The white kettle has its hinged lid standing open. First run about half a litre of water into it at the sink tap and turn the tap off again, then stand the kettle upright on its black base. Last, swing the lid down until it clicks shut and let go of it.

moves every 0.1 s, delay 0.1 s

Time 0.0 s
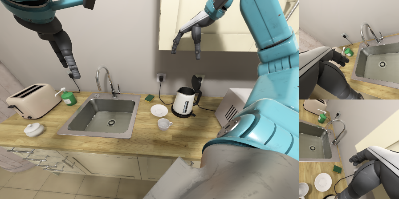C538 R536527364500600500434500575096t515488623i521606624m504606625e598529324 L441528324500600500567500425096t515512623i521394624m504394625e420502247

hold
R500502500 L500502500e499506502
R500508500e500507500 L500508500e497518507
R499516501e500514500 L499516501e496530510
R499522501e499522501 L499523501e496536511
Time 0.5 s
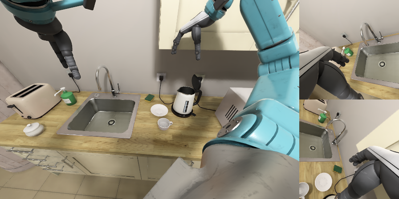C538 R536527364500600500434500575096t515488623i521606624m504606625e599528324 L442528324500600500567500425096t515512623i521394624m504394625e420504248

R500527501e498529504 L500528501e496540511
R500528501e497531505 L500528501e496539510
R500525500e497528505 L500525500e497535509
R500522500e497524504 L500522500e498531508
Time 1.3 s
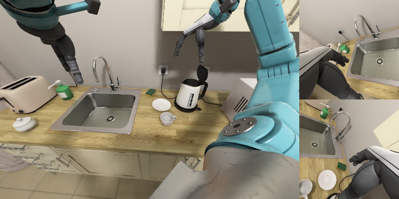C538 R539529361500600500433500575096t515488623i521606624m504606625e600532323 L444530321500600500567500425096t515512623i521394624m504394625e420514252

R501519499e496523504 L500519500e499526507
R501514499e498516501 L501513499e500518504
R501507498 L501506498
hold
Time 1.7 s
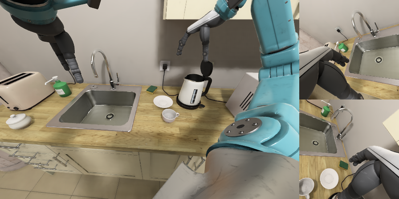C538 R541526358500600500433500575096t515488623i521606624m504606625e600532322 L446527318500600500567500425096t515512623i521394624m504394625e421515253

L501499499
hold
hold
R504504502502502501500t500501500i500499500m500499500
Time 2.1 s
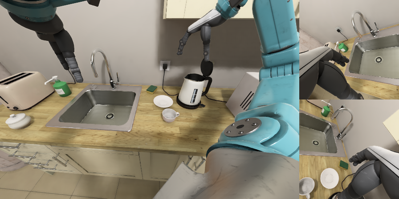C538 R541526358500600500434500575096t515488623i521606624m504606625e600533323 L447527318500600500567500425096t515512623i521394624m504394625e421516253

R510507503504504502500t500506501i500494501m500493500
R514511504505505503500t500512501i500489501m500488500e488536511
R516513505506506503500t500515501i500486501m500488500e497533502
R518515505506507504500t500513500i500488500m500488500e502532495
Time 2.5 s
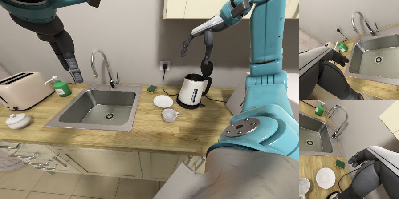C538 R545530360496600506438493578085t515497624i521596626m504597625e597543327 L447527318500600500567500425096t515512623i521394624m504394625e421516253

R523517506508508505500t500512500i500489500m500488500e502536491
R528520507510511506500t500513500i500489500m500488500e500543488
R531523507511512506500t500513500i500489500m500488500e499547484
R531523508511512506500t500511500i500488500m500488500e500546478
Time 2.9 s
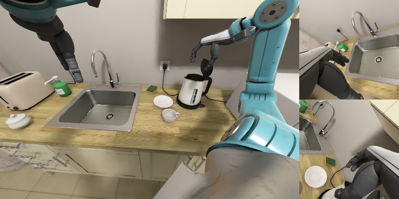C538 R555538363489597520451477584054t515513625i521581626m504582625e597559323 L447527318500600500567500425096t515512623i521394624m504394625e421516253

R530523508511512506500t500509500i500489500m500488500e501543472
R530523508511512507500t500502500i500494500m500495500e502541466
R530523508511512507500t500503500i500497500m500496500e499540465
R529523509511511506500i500497499e491538469
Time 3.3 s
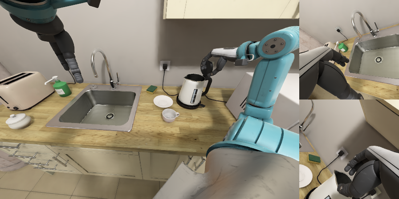C538 R568547367485591538469459586034t515522625i521570626m504571625e597578312 L447527318500600500567500425096t515512623i521394624m504394625e421516253

R525522512510510505500t501510498i500492498m500496499
R520521516508509505500t500501500i500499500m500499500
R511520522506506503500t500499500i500502501
R503518527503503502500t499497501i500504501
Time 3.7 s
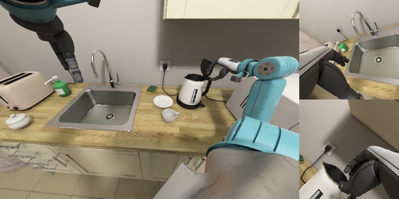C538 R578556374484584552485446583025t516527624i521566625m504568625e592593301 L447527318500600500567500425096t515512623i521394624m504394625e421516253

R498515529t500499500
R496513527501501500500
R496510522
R497507515
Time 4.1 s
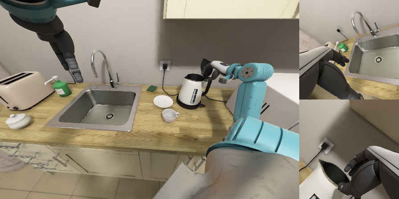C538 R577562385484583554487444582029t515525624i521569625m504568625e589596301 L447527318500600500567500425096t515512623i521394624m504394625e421516253

R498503508
hold
hold
hold
R500504500498500500500
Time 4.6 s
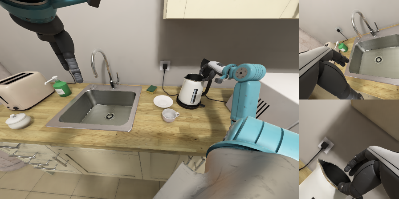C538 R577564388484583554487444582029t515525624i521569625m504568625e588596302 L447527318500600500567500425096t515512623i521394624m504394625e421516253

R499510500496500499500
R498517499494499499500
R498522499492499499500
R499524499492499499500
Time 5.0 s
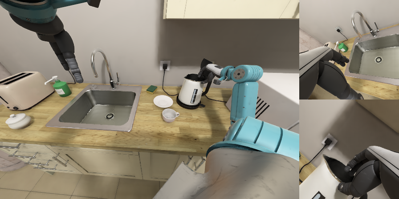C538 R576569388485586548486450585029t515525624i521569625m504568625e588596301 L447527318500600500567500425096t515512623i521394624m504394625e421516253

R499524499494500499500
R499523499495500499500
R500519499496500499500
R501515499
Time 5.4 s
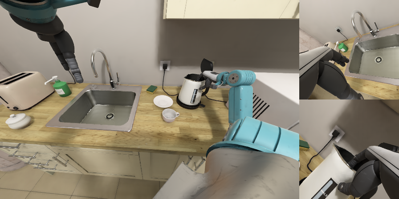C538 R576579387486590540485458589029t515525624i521569625m504568625e588598298 L447527318500600500567500425096t515512623i521394624m504394625e421516253

R500510499499500500500
R500505499
hold
hold
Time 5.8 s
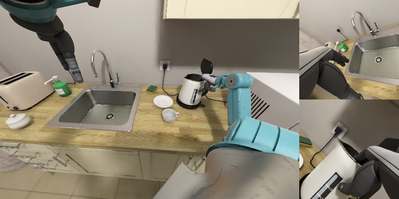C538 R576583387487591539485459590029t515525624i521569625m504568625e587599296 L447527318500600500567500425096t515512623i521394624m504394625e421516253

Rt500502500i500497500m500497500
Rt500505500i500495500m500495500
Ri500495500m500495500
Rt500504500i500494500m500495500
Rt500504500i500494500m500495500
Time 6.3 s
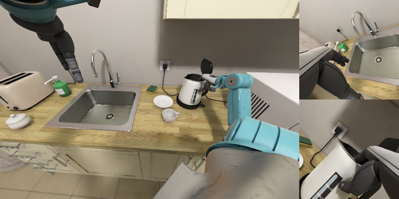C538 R576583387486591539485459590020t515529624i521564626m504563625e587599296 L447527318500600500567500425096t515512623i521394624m504394625e421516253

Ri500499500m500495500
R500500500t500503501m500495500
Rt500504500m500495500
Rt500505500i500501500m500494500
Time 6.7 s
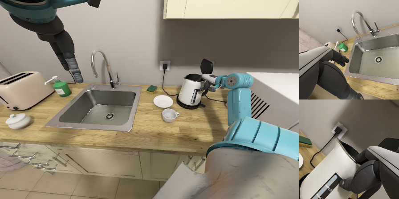C538 R576582387486591539485459590012t515533625i521562626m504557626e587599296 L447527318500600500567500425096t515512623i521394624m504394625e421516253

Rt500506500m500494500
Rt500506498i500496499m500499499
Rt500507497i500494498m500500498
Rt500510497i500492498m500497498
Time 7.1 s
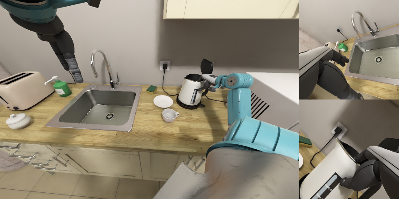C538 R576582387486591539484459590006t516536625i521560625m504553626e587599296 L447527318500600500567500425096t515512623i521394624m504394625e421516253

Rt500511497m500495498
Rt501512497
Rt501512496i499496499
Rt501513496i499495499m501495498
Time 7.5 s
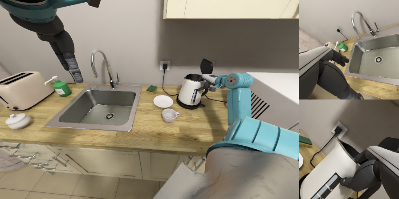C538 R576583387486591538485460590003t515537624i521557624m504553625e588599296 L447527318500600500567500425096t515512623i521394624m504394625e421516253

Rt501514495m501494497 L500500500
Rt502515495i500494499
hold
Rt502517494i500493498m500493497
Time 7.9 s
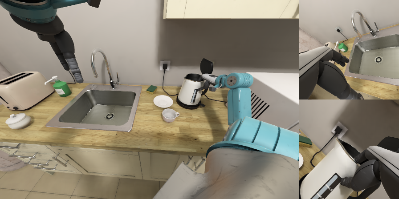C538 R576582387487591538485460590002t515537624i521556625m505553625e588599297 L447527318500600500567500425096t515512623i521394624m504394625e421516253

Rt502518493
Rt503519492i499493497m500493496
R500498500
R500495500t503520492m500492496
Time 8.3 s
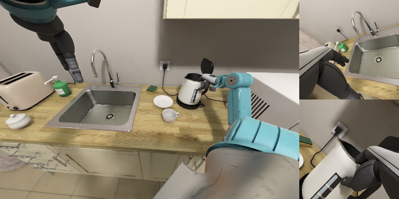C538 R576582387487592538484460590000t515538624i520554624m504552625e588599297 L447527318500600500567500425096t515512623i521394624m504394625e421516253

R499490500503499501500t503521492i500494498
R500485500504499502500t503523491i500493498
R500481499505499502500t502525490m501493496
R500480499505500502500t502526489i500492497m501492495
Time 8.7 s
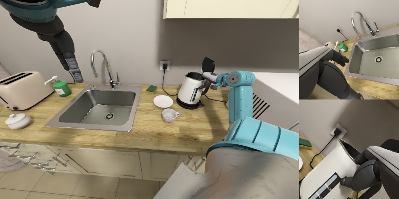C538 R576579387484591539484459590000t516537624i520553624m504551625e588598298 L447527318500600500567500425096t515512623i521394624m504394625e421516253

R500484499
R500488499504500501500t502527487i500491496
Rt502528487m501492495
Rt503529486i499491496m501492495
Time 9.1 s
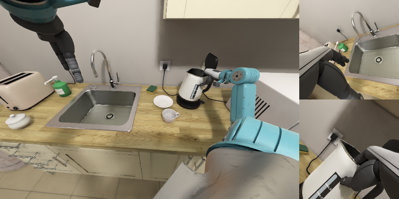C538 R576574387482589542485455588000t516538624i521553623m504551625e589596299 L447527318500600500567500425096t515512623i521394624m504394625e421516253

hold
Rt503530486i499489496m500491495
R499497499t502531484i500488495m500490494
R495494499502498499500
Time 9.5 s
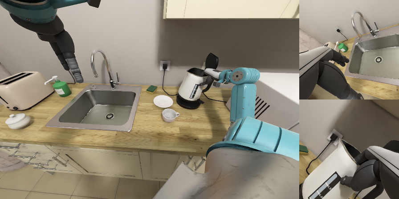C538 R576574387482589542485455588000t516538624i520553623m505550625e588597299 L447527318500600500567500425096t515512623i521394624m504394625e421516253

R488490498501496498500t503533483i500487494
R479486498500495497500
R470484498499493497500t502534482i499486493
R462484498500491497500
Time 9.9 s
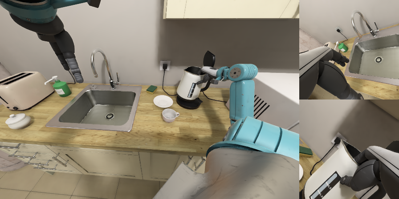C538 R569571386482590539479457588000t517538624i521553623m505550624e589594302 L447527318500600500567500425096t515512623i521394624m504394625e421516253

R457486498500491498500t502536481i499485494m500490494
R452490499501491499500t503537480i500484493
R448493500502492499500
R446495500502492499500t503539478m503490494
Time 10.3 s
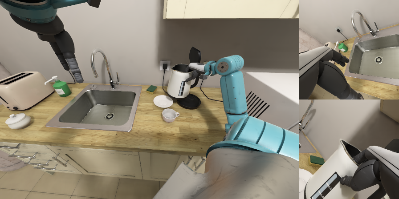C538 R550567386479591535467460585000t517538624i526552624m502549624e590589309 L447527318500600500567500425096t515512623i521394624m504394625e421516253

R445495499502491500500t503540477i493487493m503489493
R446495498502492501500t504541476m504486491
R446496496502493501500t505541475i494486492
R447497491502493501500
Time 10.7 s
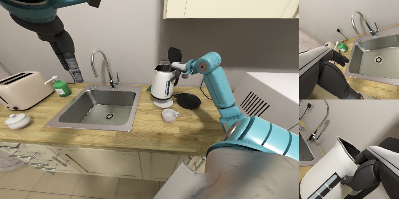C538 R527567385476592532457460581000t516539624i523552623m505552625e588584316 L447527318500600500567500425096t515512623i521394624m504394625e421516253

R448497486502493501500e484494517
R448498482502493501500
R448499481502494501500t505540476i495484492m502484490
R449499480502494501500
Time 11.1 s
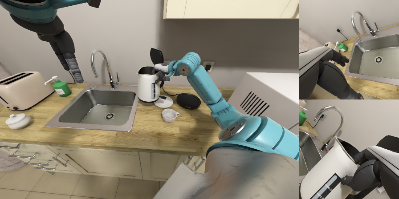C538 R504567379474592529449461576000t515539624i525552623m503553626e581581324 L447527318500600500567500425096t515512623i521394624m504394625e421516253

R449499480502494501500
R448499480502494501500
R448500480502494501500
R450503482502494501500
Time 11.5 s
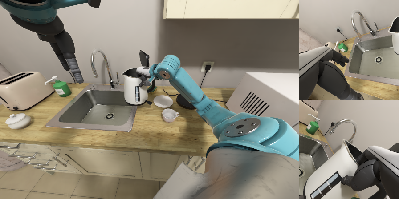C538 R482568370471592527443461572000t515539624i517553623m503549624e568580331 L447527318500600500567500425096t515512623i521394624m504394625e421516253

R453507486502495501500i503482491m502488492
R457515491502495501500
R460522496502495501500
R463527500502496501500
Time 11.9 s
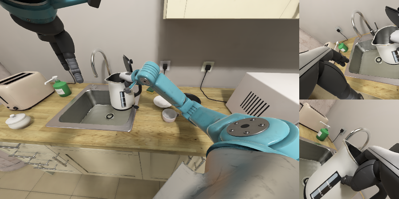C538 R463574365469592525437461567000t516539624i520553623m503549624e552584333 L447527318500600500567500425096t515512623i521394624m504394625e421516253

R465529503502496501500
R466531505502496501500
R468532508502497501500
R472532511502497501500
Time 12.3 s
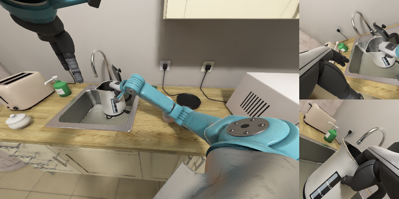C538 R447587366468592523434461564000t516539624i520553623m503550624e542589329 L447527318500600500567500425096t515512623i521394624m504394625e421516253

R476532515
R479531519502499501500
R480531522502499501500
R481531524
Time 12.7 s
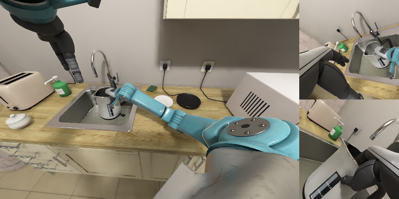C538 R436602373467592522432461562000t516539624i520553623m503550624e535591326 L447527318500600500567500425096t515512623i521394624m504394625e421516253

R482530524502499501500
R483530523
R484529522
R486526518502499502500
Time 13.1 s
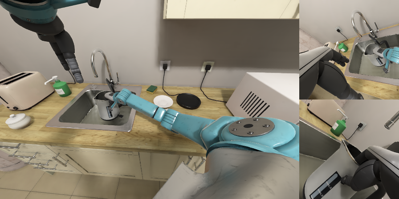C538 R428616383467592522431461561000t516539624i520553623m503550624e527589325 L447527318500600500567500425096t515512623i521394624m504394625e421516253

R489522515t503540476i500483492
R493517511
R497513507
R499508504
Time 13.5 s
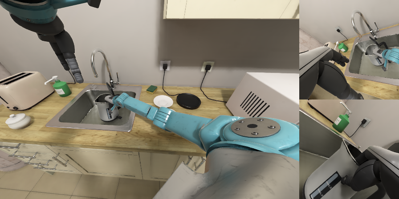C538 R423626388466592521430461560000t515539624i518553623m503550624e518586325 L447527318500600500567500425096t515512623i521394624m504394625e421516253

R499504502
hold
R501502500
Ri502482491
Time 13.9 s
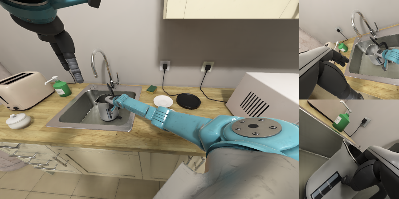C538 R423628389466591522431460560000t515540624i518553623m503550624e515585325 L447527318500600500567500425096t515512623i521394624m504394625e421516253

hold
R501504500499500501500t502530485i502485493m502490494
Rt500511496i501495498m501496498
R501503500t500499500i499500500m499500500
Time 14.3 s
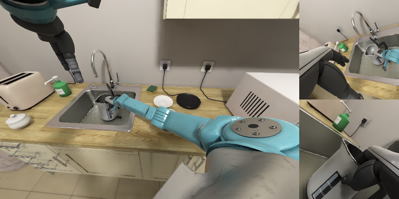C538 R423628389465591521431460560000t516540623i521554624m506550625e516585325 L447527318500600500567500425096t515512623i521394624m504394625e421516253

Rt499498500i497501500m497500500
Rt499498500i498501500m499501500
Rt500498500i499502500m499501499
Rt500494500i499506500m500506499
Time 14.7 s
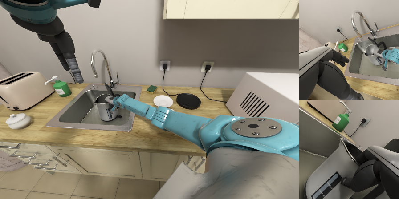C538 R423628389465591521431460560003t515537624i518557624m503554626e516585325 L447527318500600500567500425096t515512623i521394624m504394625e421516253

Rt500489500i501514500m500515498
Rt500490500i502517500m500516498
R501501500i503515500m501514499
Ri503504501m501504501
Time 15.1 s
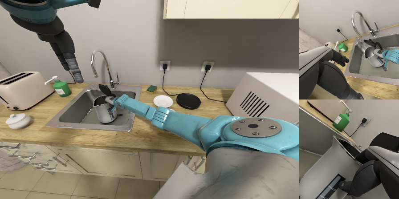C538 R423629389465591521431460560029t515527624i519573624m503569624e516585324 L447527318500600500567500425096t515512623i521394624m504394625e421516253

Rt500498501i502496501m501498502
Ri501492501
Ri500494500
hold
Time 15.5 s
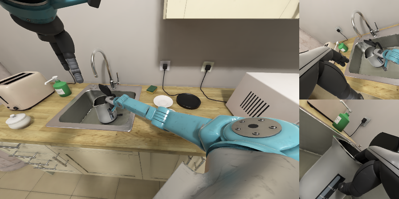C538 R423629389465591521431460560031t515525625i521570626m504570626e516585325 L447527318500600500567500425096t515512623i521394624m504394625e421516253

Rm500499500
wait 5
R499497500501502500500
R497492501501504501500
R496487501501506502500
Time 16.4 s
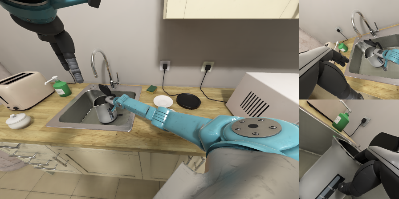C538 R423628389465591522432459561029t515525625i521569625m504569626e515585324 L447527318500600500567500425096t515512623i521394624m504394625e421516253

R495483502502508502500
R495479503503509503500
R495476503504509504500
R496475502505507505500
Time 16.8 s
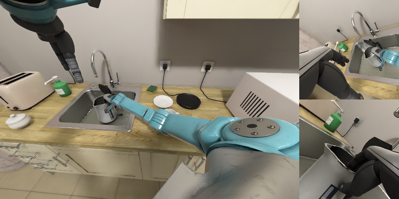C538 R421621390465589528440456567029t515525625i521569625m504569626e513587322 L447527318500600500567500425096t515512623i521394624m504394625e421516253

R498476501506504505500
R499480501506502504500
R499486501505501502500
R499493500503501501500
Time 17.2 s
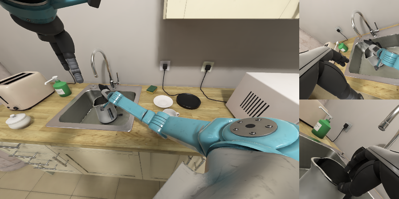C538 R420611391461584537448447567029t515525625i521569625m504569626e513589319 L447527318500600500567500425096t515512623i521394624m504394625e421516253

hold
hold
hold
Re504497506
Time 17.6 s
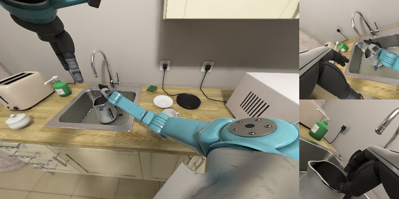C538 R419609391461583540449444566029t515525625i521569625m504569626e513589319 L447527318500600500567500425096t515512623i521394624m504394625e421516253

R499499500e509493513
R500499500e511489517
Re511486517
Re510484517
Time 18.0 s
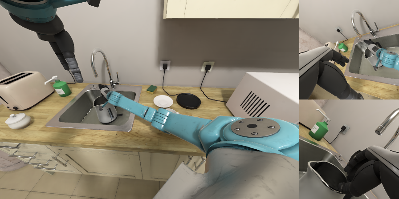C538 R419609391461583540449444566029t515525625i521569625m504569626e516586323 L447527318500600500567500425096t515512623i521394624m504394625e421516253

Re508484516
Re506483515
Re505481514
Re504480513
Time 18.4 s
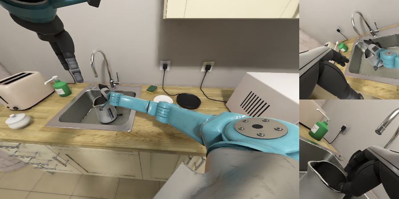C538 R419609391461583540449444566029t515525625i521569625m504569626e519580330 L447527318500600500567500425096t515512623i521394624m504394625e421516253

Re502480512
Re501480510
R500500501e500479509
Re498479508
